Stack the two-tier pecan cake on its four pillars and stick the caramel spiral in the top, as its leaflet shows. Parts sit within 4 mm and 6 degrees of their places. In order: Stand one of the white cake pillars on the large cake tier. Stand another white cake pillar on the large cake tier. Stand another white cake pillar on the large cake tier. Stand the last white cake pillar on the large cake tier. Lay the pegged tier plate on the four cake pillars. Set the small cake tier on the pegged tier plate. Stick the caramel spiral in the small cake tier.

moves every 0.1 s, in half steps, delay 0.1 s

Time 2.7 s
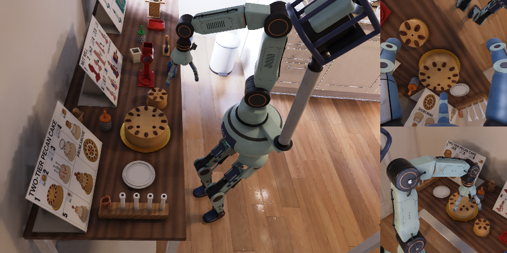C548 R513723529500600499540500408142t500418647i571541647m429541647e595635517

hold
B504502497
B515508489
B529516478
B540522469
B547525464
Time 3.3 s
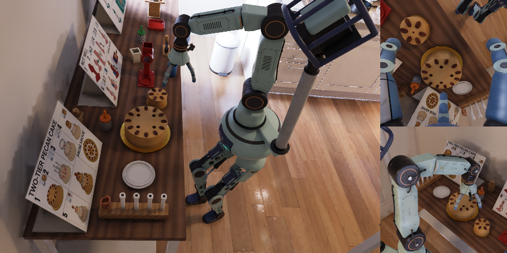C548 R508723526499600499536499407142t500418647i571541647m429541647e591635512

B548525464
B543522467
B534517474
B520510485
hold
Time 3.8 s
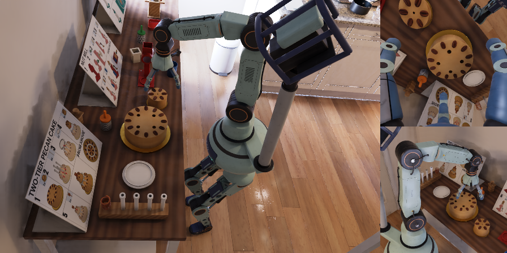C548 R492724516500600500525500403142t500418647i571541647m429541647e573635493

hold
hold
hold
hold
hold
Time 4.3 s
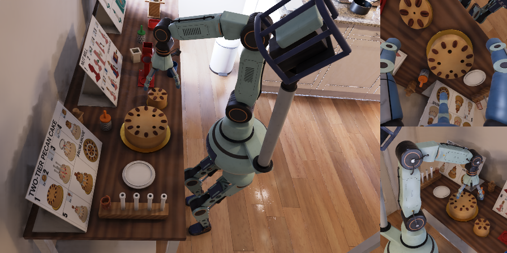C548 R492723517500600499525500403142t500418647i571541647m429541647e572635492

hold
hold
hold
R503504475500498500500t500503500i497498500m503498500
R508510448t500512500i490494500m510494500
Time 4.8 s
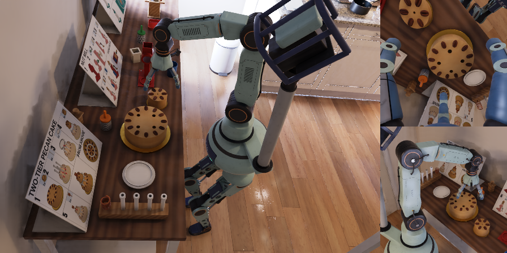C548 R492723516500600499525500403142t500418647i571541647m429541647e571635492

R510514425500496500500i490494500m510494500
R511518412500494500500t500510499i491495499m509495499
R511518406500494500500t500506499i491495499m509495499
R512518403498494501500t500505500i490495500m510495500
R512518399498494501500t500505500i489494500m511494500
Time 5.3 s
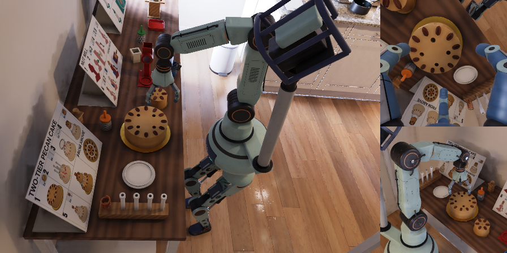C548 R495728494500600501529501404113t500434646i555532646m445532646e576634492

R512518399498494501500t500507500i489494500m511494500
R513520401497494499500t500508500i490494500m510494500
R513520401497494499500t500509500i490494500m510494500
R511520401497494499500t500509500i490494500m510494500
R512520399497494499500t500509500i490494500m510494500
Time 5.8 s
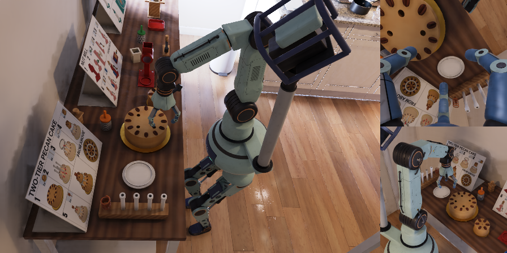C548 R498733467500600501534501406082t500445646i540523647m460523647e574634494

R512520399498494501500t500508500i490494500m510494500
R511518401498494501500t500512500i495497500m505497500
R512518399497494499500t500512500i496497500m504497500
R510518399497494499500t500512500i496498500m504498500
R512520399497494499500t500501500
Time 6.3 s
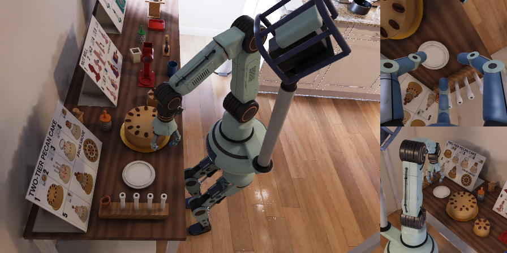C548 R501738440500600501540501408055t500462646i530517647m470517647e564636488

R512520399497494499500t500504499i491495498m509495498
R511520401498494501500t500502500i498499500m502499500
R513520401498494501500t500508499i494496498m506496498
R513520401497494499500t500503501i503502501m497502501
R511518406497494499500
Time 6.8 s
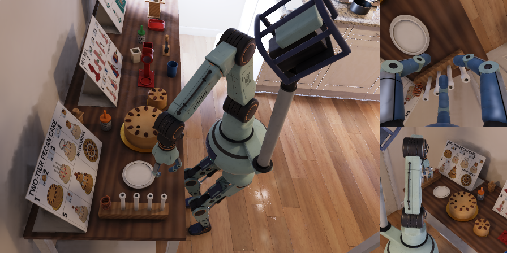C548 R505743413500600501545501411039t500469646i523513645m477513645e554641475

R508516415
R507514429498496501500
R506510450
R505506470i501500500m499500500
R501502485
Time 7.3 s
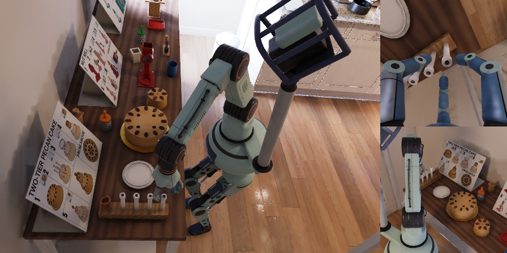C548 R507747394500600501548501412045t500469647i526515647m474515647e549647461

hold
R500500500
hold
R502502499t500506500i495498500m505498500
R502514499500498500500
R504526499t500506500i495497500m505497500
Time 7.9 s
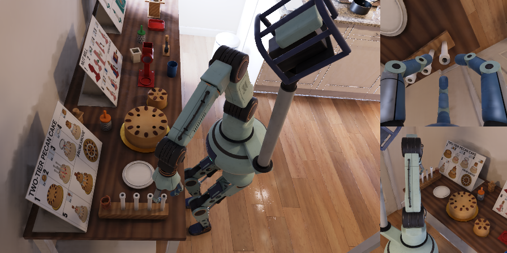C548 R507747393500600500548500412041t500472647i525514647m475515647e549648460

R504530499t500506500i496497500m504497500
R504528499t500506500i496497500m504497500
R502522499t500506500i495497500m505497500
R500516500t500506500i495497500m505497500
R500508500t500506500i495497500m505497500
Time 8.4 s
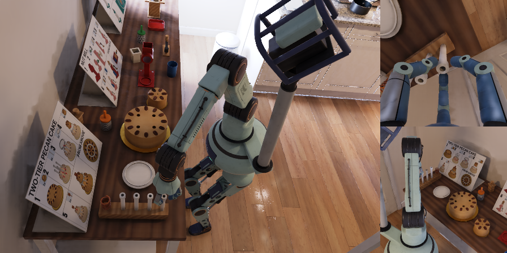C548 R508754392500600500549500413024t500481647i518510647m482510647e547649458

R500502500t500506500i495497500m505497500
Rt500501500i497499500m501500500
Rt500505497i493496496m507496496
Rt500510494i487493492m513492492
R500496500t500514492i483490489m517490489
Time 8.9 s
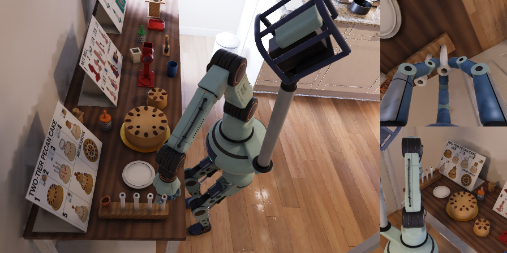C548 R508755392500600500549500413017t500485647i515509647m485509647e547650457

R500474500m517491490
R499448503t500513494i485491492
R498426511m516491491
R495418526t500512494
R489438556
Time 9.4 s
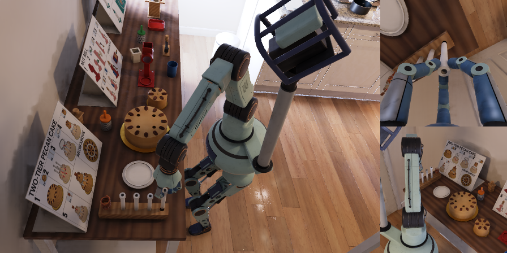C548 R507742394500600500549500413015t500486646i514508646m485508646e550647461

R486464585
R481480600
R482488602
R482492602
R482492603
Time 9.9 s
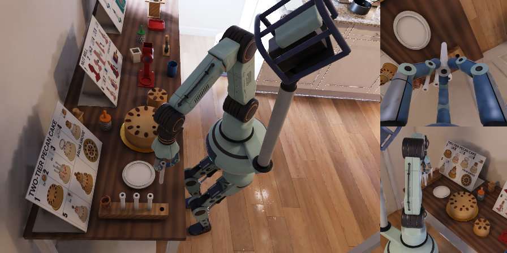C548 R503734418500600499549499413015t500486646i514508646m485508646e556640477

R482492602
R480492604
R481492600502500499500
R482492602
R483492599
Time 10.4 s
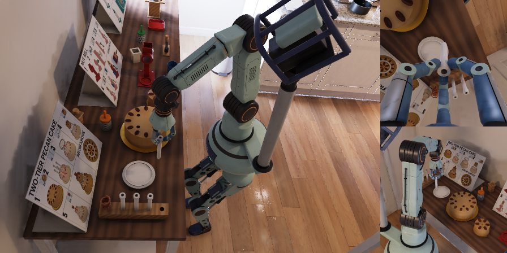C548 R498732446500600499549499413015t500486646i514508646m485508646e565636489

R482492602
R480492604
R480492604
R482492602
R481492600
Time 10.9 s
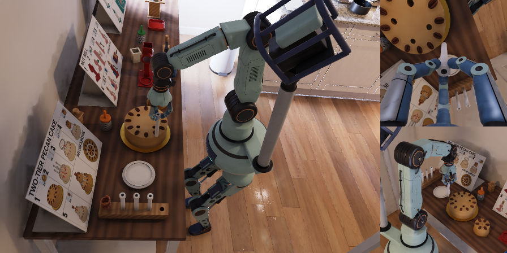C548 R493730474500600499549499413015t500486646i514508646m485508646e572634493

R479492600
R481492600
R485496588
R486502574
R489512549
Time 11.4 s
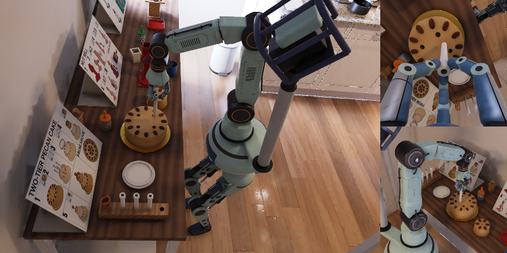C548 R489728499500600499549499413015t500486646i514508646m485508646e571635492

R494518528
R496512512502500499500
hold
hold
hold
R500508500
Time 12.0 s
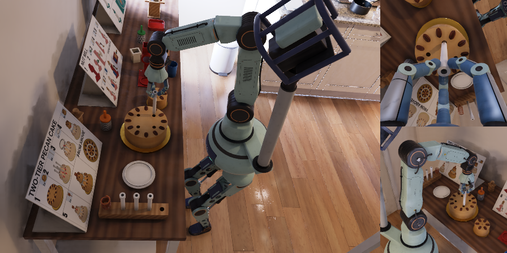C548 R488731505500600500549500413015t500486646i514508646m485508646e567635493

R499514498
R499514498
R500514500
R502514499
R502518499
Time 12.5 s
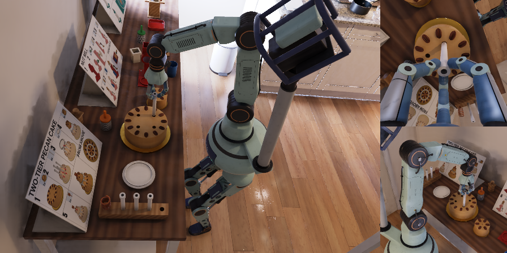C548 R488734505500600500549500413015t500486646i514508646m485508646e566635493

R502526499
R501536497
R501546497
R502552499
R500552500
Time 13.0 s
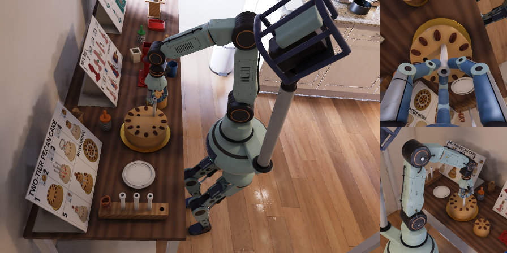C548 R488742504500600500549500413015t500486646i514508646m485508646e563636493

R500546500
R500534500
R502522499
R500510500
R500504500
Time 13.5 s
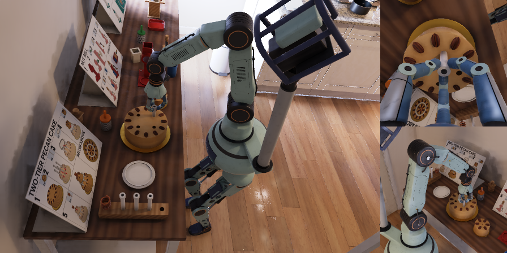C548 R488753504500600500549500413015t500486646i514508646m485508646e557637494

hold
hold
R500498500t500509496i488494494m513493494
Rt500503499i496498498m504497498
R500496500t500499500i501500500m499500500
R501492497t500497500i503501500m498502500
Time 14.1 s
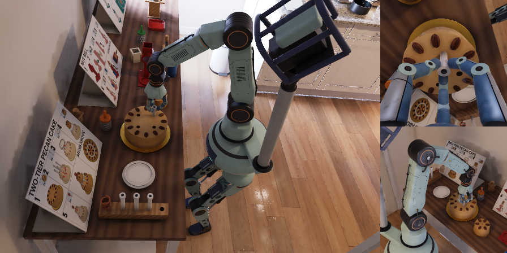C548 R488754504500600500549500413017t500485647i514509646m484508647e556638494

R501474491t500495500i504502500m496503500
R502458478t500484499i513508499m488508499
R503460447t500483499i511506500m490506500
R505476419t500489499i508504500
R506490405t500498500m498501500
